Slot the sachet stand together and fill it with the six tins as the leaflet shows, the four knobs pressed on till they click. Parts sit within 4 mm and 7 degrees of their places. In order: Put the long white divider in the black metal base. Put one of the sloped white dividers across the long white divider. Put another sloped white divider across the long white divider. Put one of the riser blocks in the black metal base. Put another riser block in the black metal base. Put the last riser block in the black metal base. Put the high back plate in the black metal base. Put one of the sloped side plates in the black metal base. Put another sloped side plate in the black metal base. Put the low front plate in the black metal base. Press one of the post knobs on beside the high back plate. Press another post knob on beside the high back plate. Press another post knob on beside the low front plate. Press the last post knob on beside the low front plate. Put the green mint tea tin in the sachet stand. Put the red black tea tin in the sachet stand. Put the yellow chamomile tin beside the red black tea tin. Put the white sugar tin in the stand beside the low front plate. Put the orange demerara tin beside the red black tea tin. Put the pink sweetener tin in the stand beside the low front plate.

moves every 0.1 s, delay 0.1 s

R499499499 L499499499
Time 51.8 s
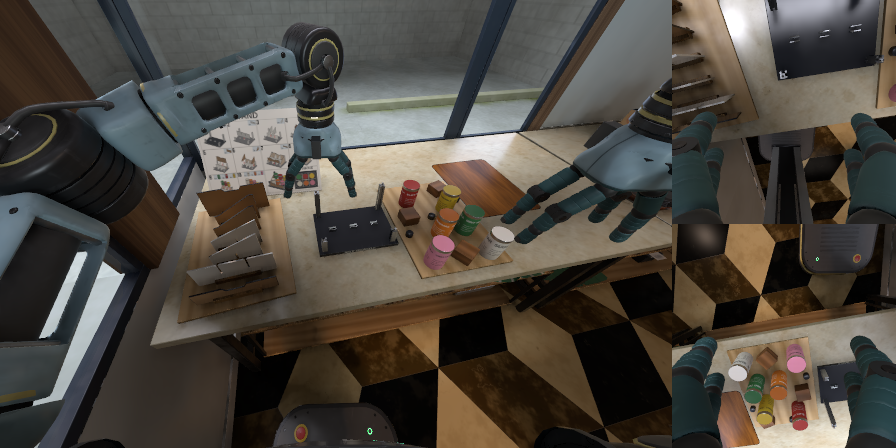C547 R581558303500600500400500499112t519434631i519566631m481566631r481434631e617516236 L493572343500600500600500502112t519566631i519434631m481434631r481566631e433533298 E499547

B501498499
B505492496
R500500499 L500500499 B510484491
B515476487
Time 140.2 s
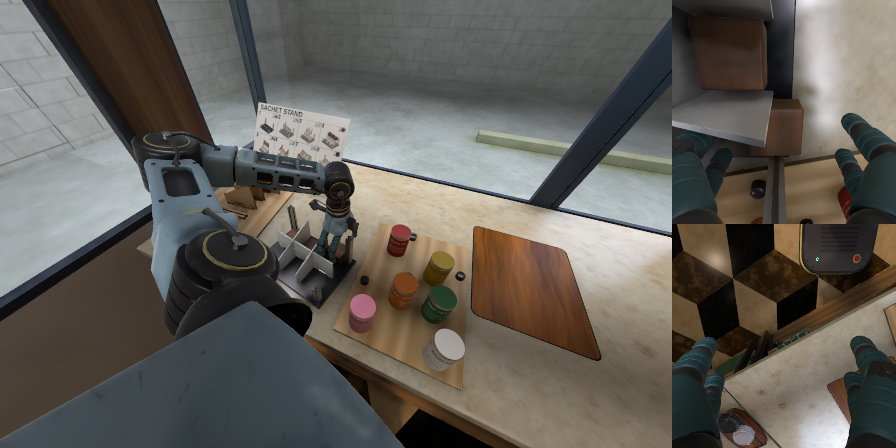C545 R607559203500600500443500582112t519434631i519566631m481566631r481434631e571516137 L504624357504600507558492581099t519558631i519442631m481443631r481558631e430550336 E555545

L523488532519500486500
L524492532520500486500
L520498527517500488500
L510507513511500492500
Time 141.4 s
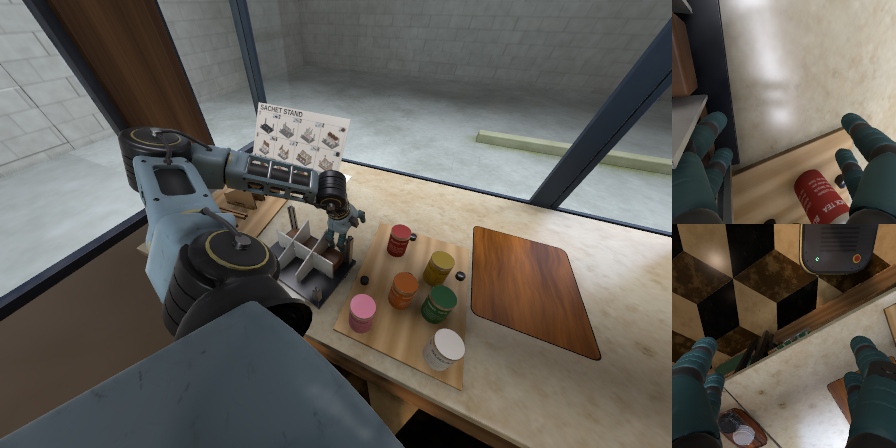C545 R607559203500600500443500582112t519434631i519566631m481566631r481434631e572516137 L509625364521593530554463576099t519558631i519442631m481443631r481558631e427548333 E555545

hold
L500497500t500499500i500501500m500502500
L502488503499500501500t500488500i500512500m500512500r500489500
L504476505498500501500m500512500
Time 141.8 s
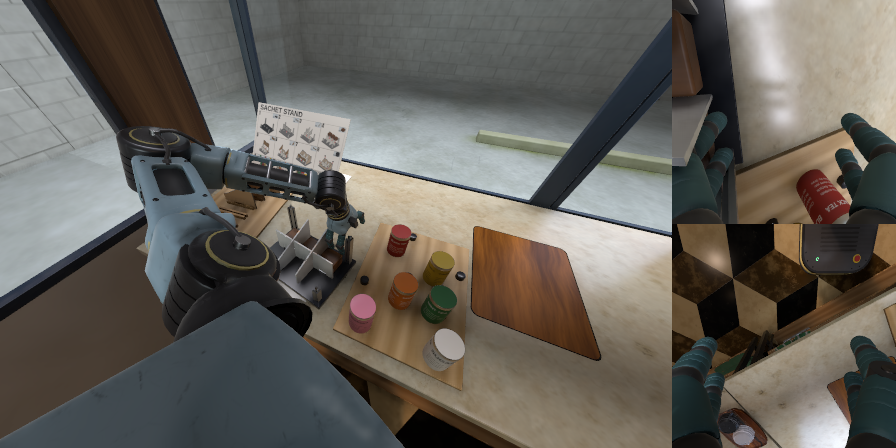C545 R607559203500600500443500582112t519434631i519566631m481566631r481434631e571516137 L509624364520593530554464576094t519555631i519445631m481446631r481556631e427548333 E555545

L503459504496500503500t500489500i500511500m500512500r500489500
L500446504494500504500t500489500i500511500m500511500r500489500
L494444517490500508500t500496500i500505500m500505500r500490500
L489450534486500510500t500496500i500504500m500505500r500496500
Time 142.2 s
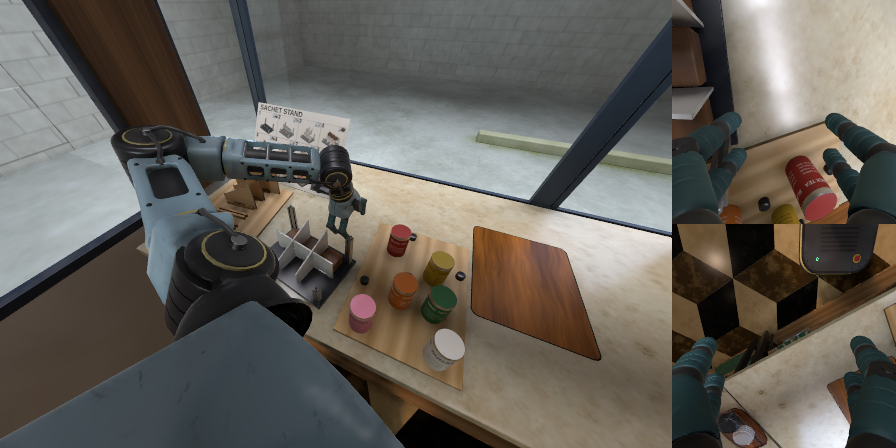C545 R607559203500600500443500582112t519434631i519566631m481566631r481434631e571516137 L509609367516596524555471578066t519541631i519458631m481459631r481542632e427548334 E555545

L486464548483501511500t500498500i500504500m500503500r500496500
L485478554483501510500t500497500i500505500m500505500r500497500
L487489547486501509500i500503500m500502500r500498500
L489494536490500507500t500496499i500506499m500507499r500494499
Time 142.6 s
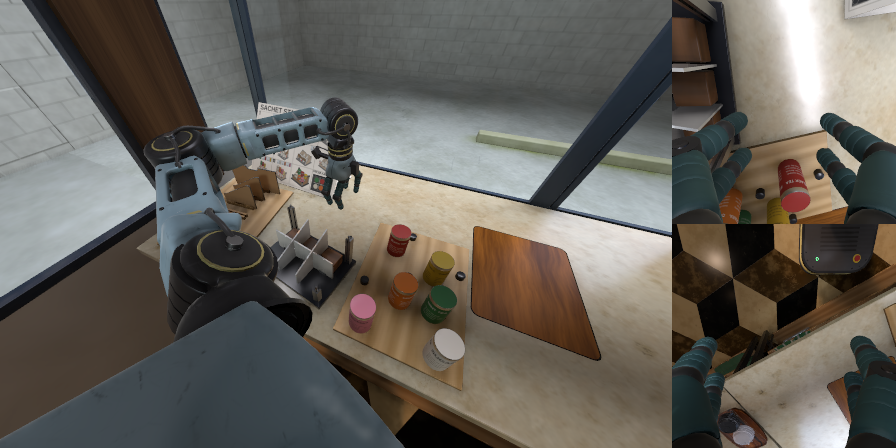C545 R607559203500600500443500582112t519434631i519566631m481566631r481434631e571516136 L505599383505600505558493581060t519538631i519462631m481463631r481539631e437553340 E555545

L493496521t500500499i500500499m500499500r500499500
L496498510498500503500t500501500i500499500
Lr500502500
hold
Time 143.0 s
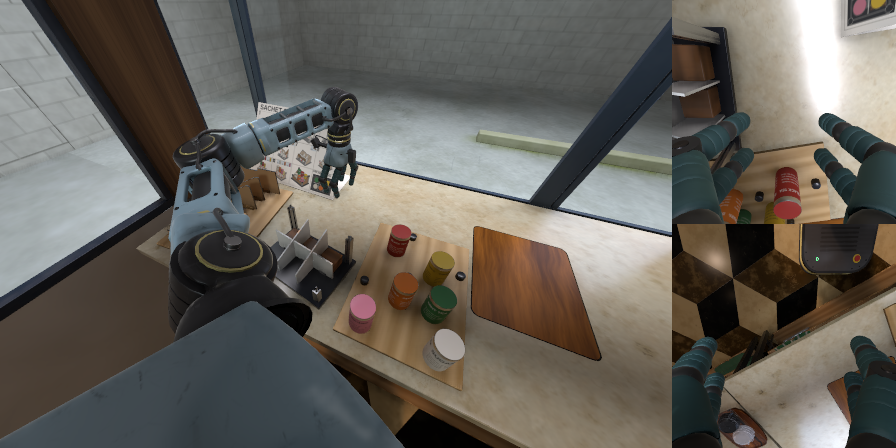C545 R607559203500600500443500582112t519434631i519566631m481566631r481434631e571516136 L503599389501600500559500581060t519538631i519462631m481462631r481537631e443556343 E555545

hold
hold
B500503501
B500510505
B499520511
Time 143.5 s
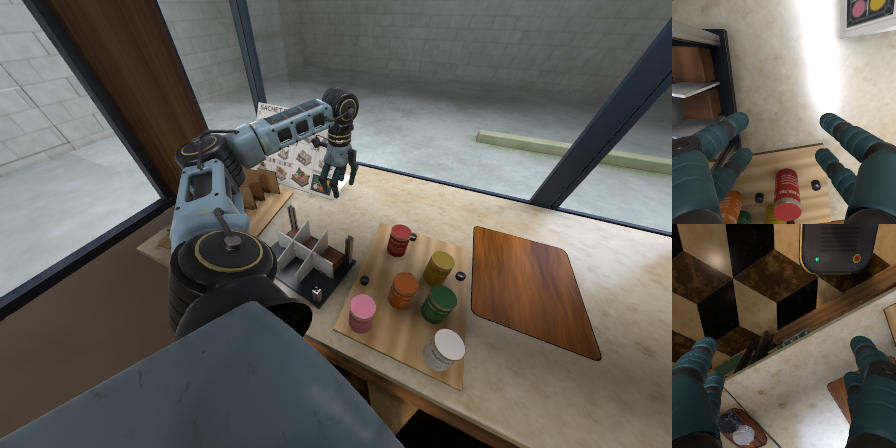C545 R607559203500600500443500582112t519434631i519566631m481566631r481434631e571516138 L503598389500600500559500581061t519539631i519462631m481462631r481538631e441556344 E555545

B498531517
B498541521
B498549525
B497555529
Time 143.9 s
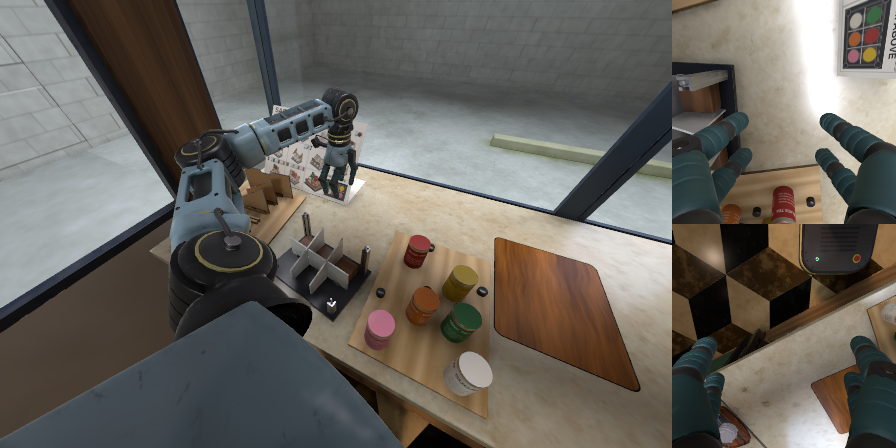C545 R607559203500600500443500582112t519434631i519566631m481566631r481434631e570516140 L503599389500600500559500581061t519539631i519462631m481462631r481538631e439556345 E555545

B497559531
B497561532
B496561532
B496559532
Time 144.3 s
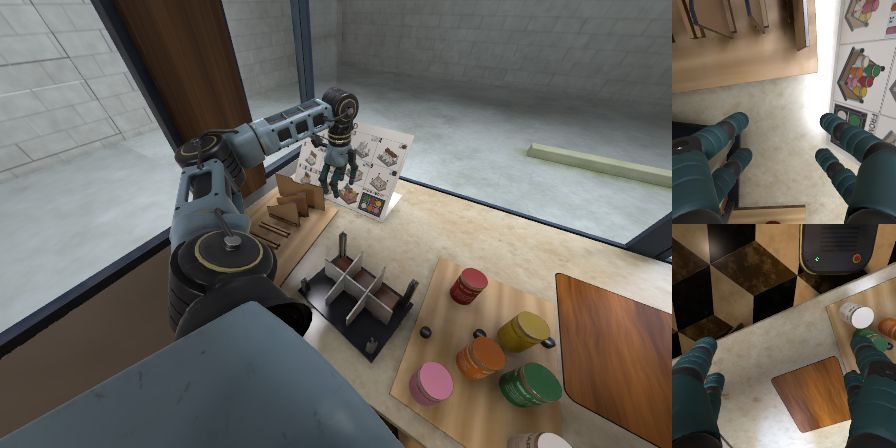C545 R607559203500600500443500582112t519434631i519566631m481566631r481434631e570516140 L503599389500600500559500581061t519539631i519462631m481462631r481538631e439556345 E555545

B497556530
B497550526
B498543522
B499534518
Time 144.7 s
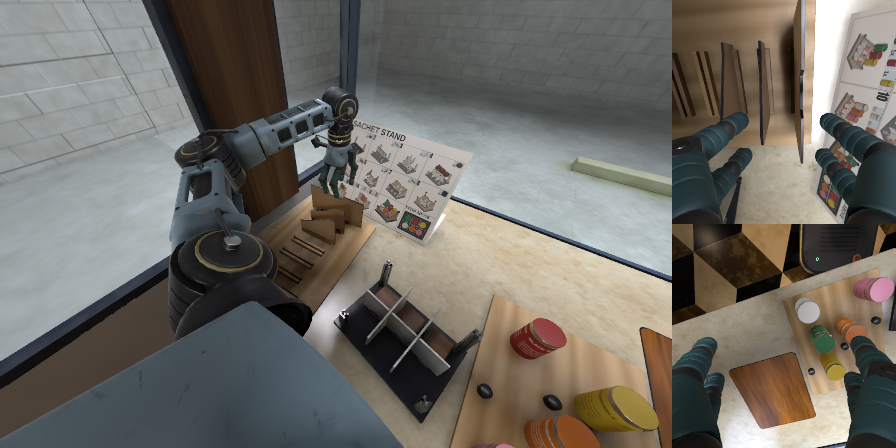C545 R607559203500600500443500582112t519434631i519566631m481566631r481434631e571516138 L503599388501600500559500581061t519539631i519462631m481462631r481538631e441556343 E555545

B499524513
B499513507
hold
hold
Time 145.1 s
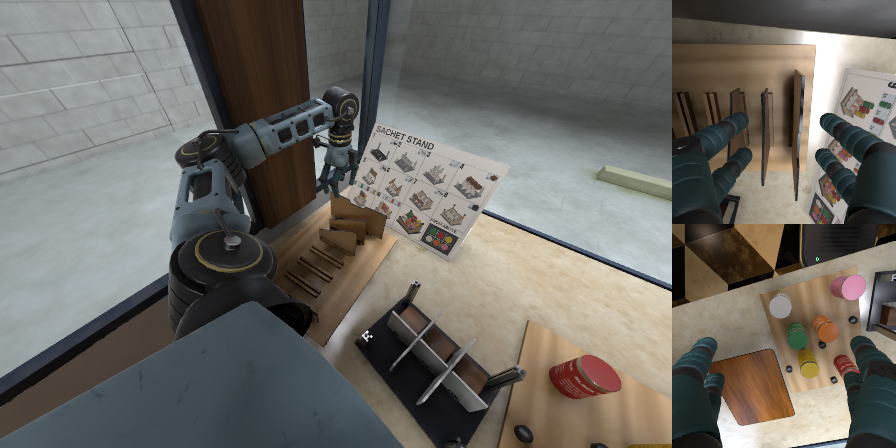C545 R607559202500600500443500582112t519434631i519566631m481566631r481434631e572517135 L504599388501600500559500581061t519539631i519462631m481462631r481538631e443556342 E555545

hold
hold
hold
hold
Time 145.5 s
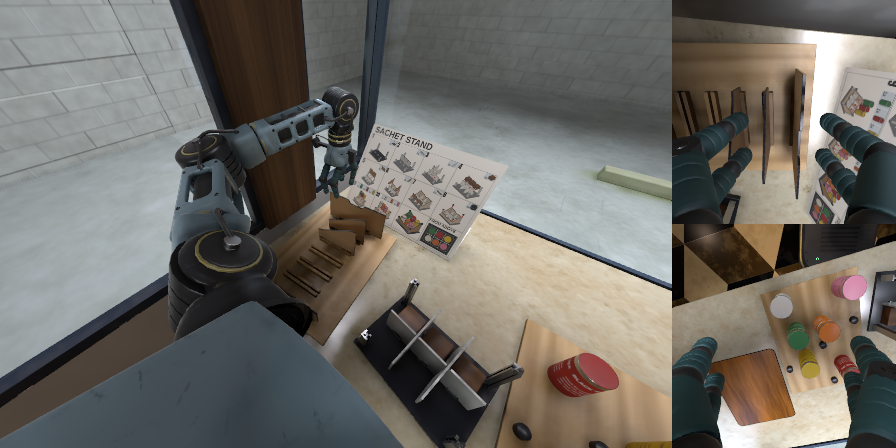C545 R607559203500600500443500582112t519434631i519566631m481566631r481434631e571516137 L503599389500600500559500581061t519539631i519462631m481462631r481538631e442556343 E555545

hold
hold
L500507509t500489500i500511500m500511500r500489500
L500517518t500488500i500512500m500512500r500488500
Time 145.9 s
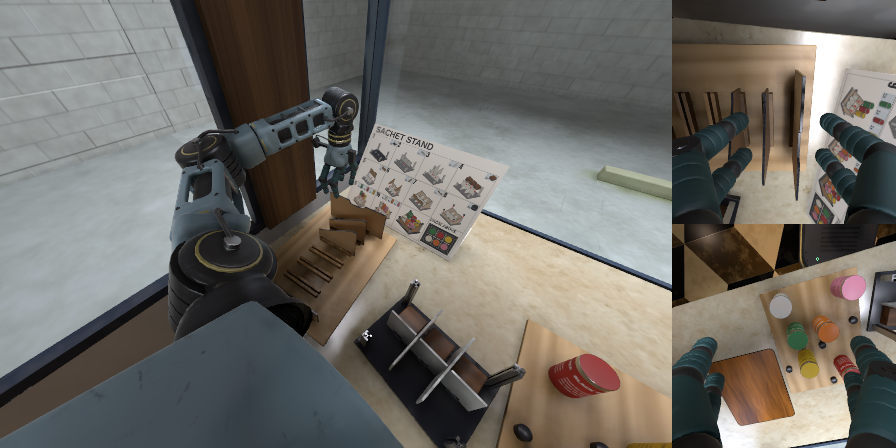C545 R607559203500600500443500582112t519434631i519566631m481566631r481434631e571516136 L503599389500600500559500581060t519538631i519462631m481462631r481538631e443556343 E555545

L500525520t500488500i500512500m500512500r500488500
L500526516t500497499i500505499m500505499r500495499
L499519509t500493499i500510498m500510498r500490498
Lt500498499i500503499m500503499r500497499
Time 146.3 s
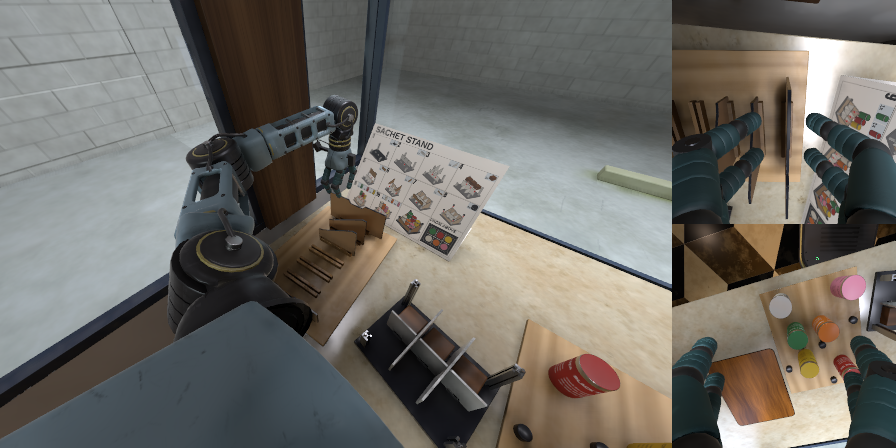C545 R607559203500600500443500582112t519434631i519566631m481566631r481434631e571516136 L503606395500600499559500581036t519526631i519474631m481474631r481526631e446558344 E555545

Lt500494499i500508498m500508498r500492498
Lt500501501i500498501m500498501r500502501
Lt500502501r500503501
hold
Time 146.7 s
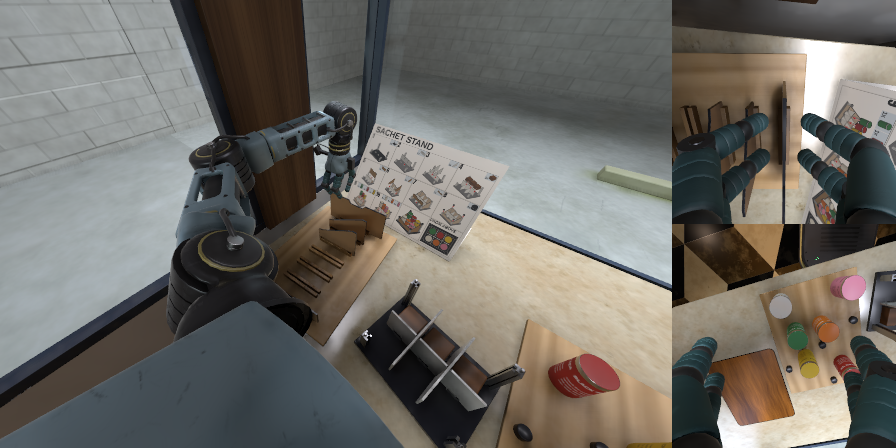C545 R607559203500600500443500582112t519434631i519566631m481566631r481434631e571516136 L503608396500600500559500581028t519523631i519478630m481479630r481521630e446559344 E555545

L500503499t500495500i500503501m500503501r500497501
L500509499t500495500
L500515499500500501500t500495500i500505500m500505500
L500519500t500495500i500505500m500505500r500495500
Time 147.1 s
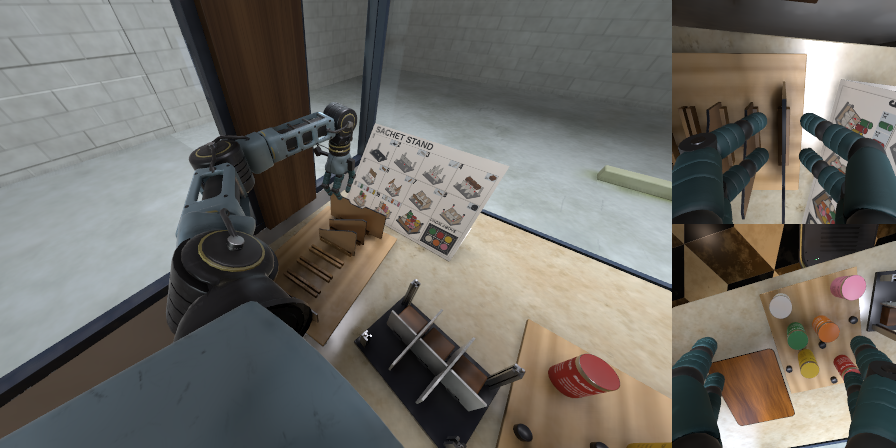C545 R607559203500600500443500582112t519434631i519566631m481566631r481434631e571516136 L503610396500600500559500581024t519520631i519479631m481480631r481521631e447559344 E555545

L499517500t500495500i500506500m500505500r500494500
L499514499t500495500i500505500m500505500
L499508499t500495500i500505500m500505500r500495500
Lt500495500i500505500m500505500r500494500
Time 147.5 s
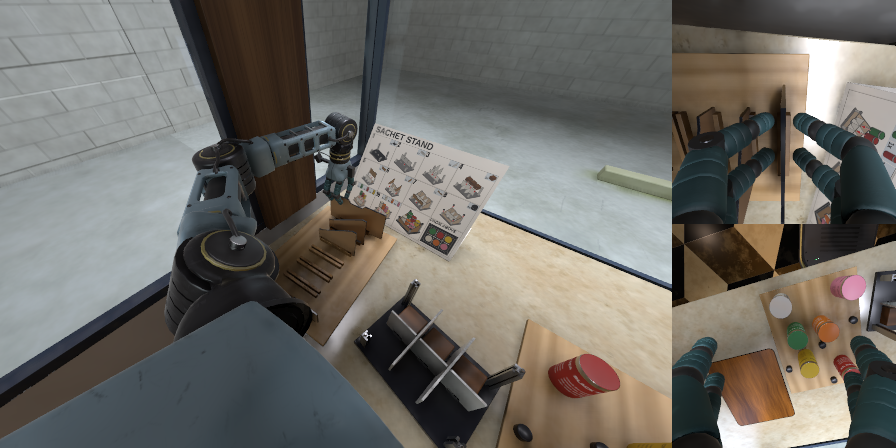C545 R607559203500600500443500582112t519434631i519566631m481566631r481434631e571516136 L503616396499600500559501581013t519514631i519485631m481485631r481515631e447560344 E555545

L500501499t500495500i500505500m500505500r500494500
Lt500495500i500505500m500505500r500494500
Lt500495500i500505500m500505500r500494500
Lt500497500i500505500m500505500r500495500
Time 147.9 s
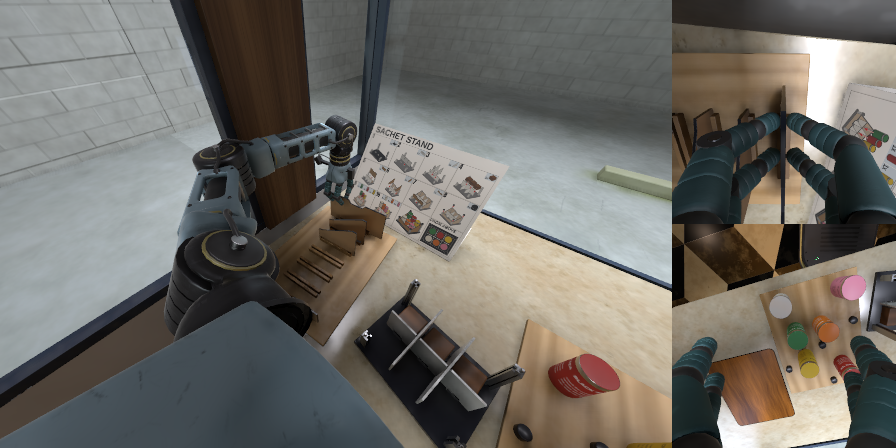C545 R607559203500600500443500582112t519434631i519566631m481566631r481434631e571516136 L503616396499600500559500581002t519508631i519490631m481490631r481509631e447560344 E555545

Lt500496498i500507497m500507497r500493497
Lt500489494i500519490m500519490r500482490
Lt500482489i500528482m500528482r500472482
Lt500480488i500530480m500530480r500471480
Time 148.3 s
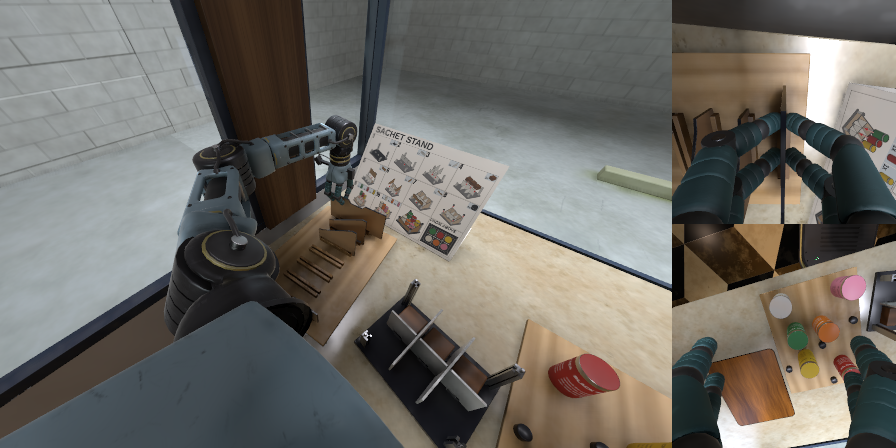C545 R607559203500600500443500582112t519434631i519566631m481566631r481434631e571516136 L503616396499600500559500581000t519506630i519492631m481492631r481506631e447560344 E555545

Lt500481489i500529481m500529481
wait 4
L500498498
hold
hold
hold
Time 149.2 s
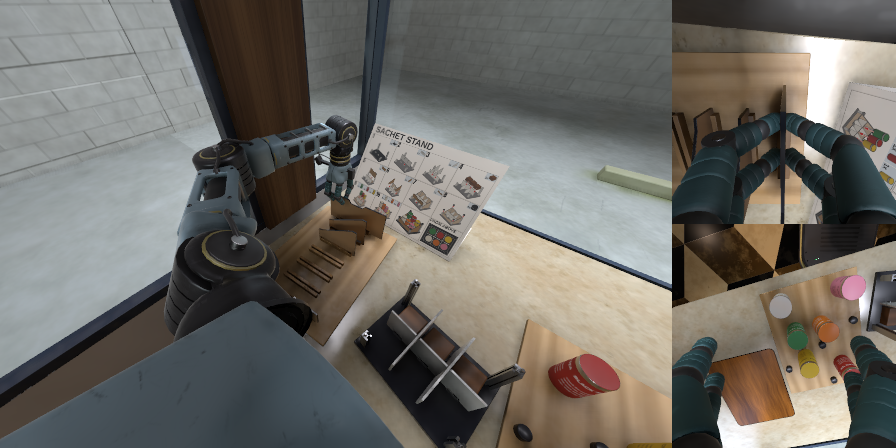C545 R607559203500600500443500582112t519434631i519566631m481566631r481434631e571516136 L503616396499600500559500581000t519506630i519492631m481492631r481506631e447560344 E555545

L499486499
L500470498
L504452492
L509440482500501499500
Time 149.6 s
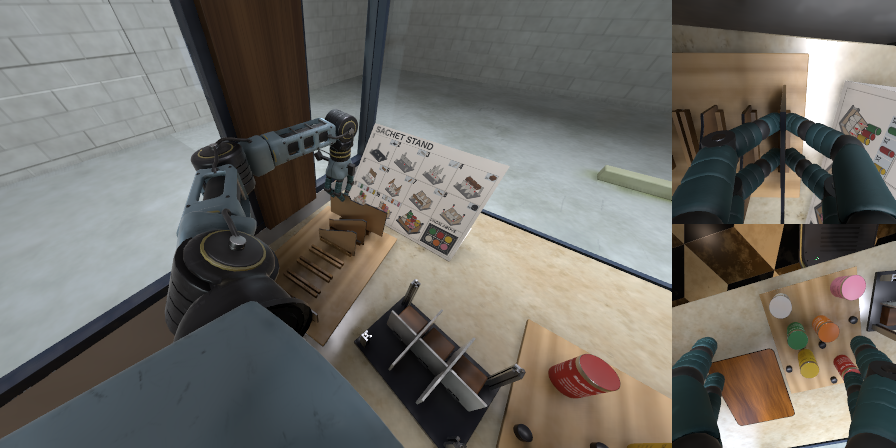C545 R607559203500600500443500582112t519434631i519566631m481566631r481434631e571516136 L504609395499600500559500581000t519506630i519492631m481492631r481506631e447559344 E555545

L518440466499503499500
L525445451499504499500
L531452439498505499500
L534457434498506499500
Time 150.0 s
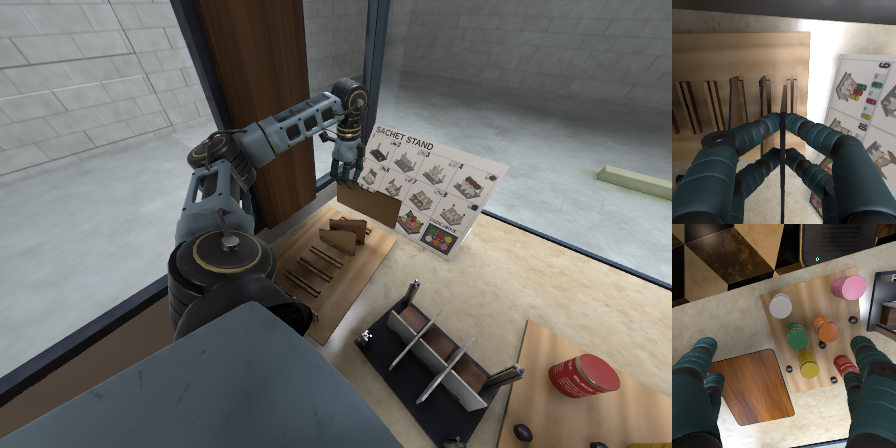C545 R607559203500600500443500582112t519434631i519566631m481566631r481434631e571516136 L511590381501600500562499579000t519506630i519492631m481492631r481506631e447557345 E555545

L536461431498506499500
L537466430498506499500
Re500500500 L538473428497506499500e531498508
L539481426497507498500e534494508
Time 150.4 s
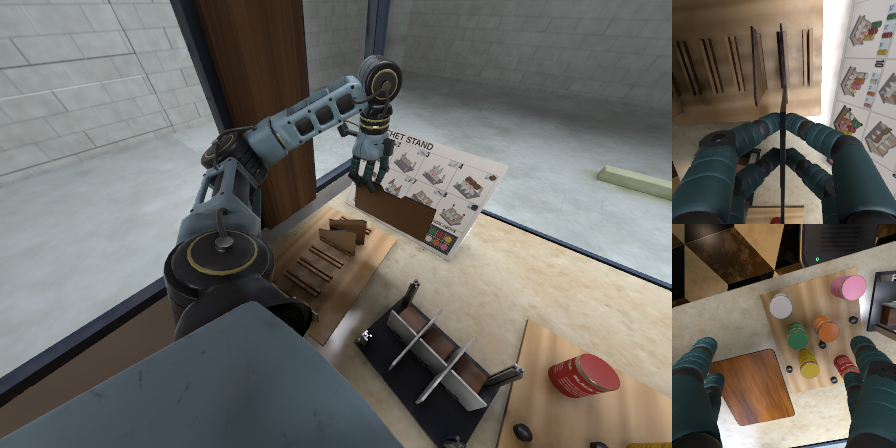C545 R607559203500600500443500582112t519434631i519566631m481566631r481434631e571516136 L524578359502600499567499575000t519506630i519492631m481492631r481506631e455557347 E555545

L539491424497507498500e534490507
Re500500499 L539499423497507498500e535485504
L539507423497507499500e539487503
L538513425497507499500e544491501
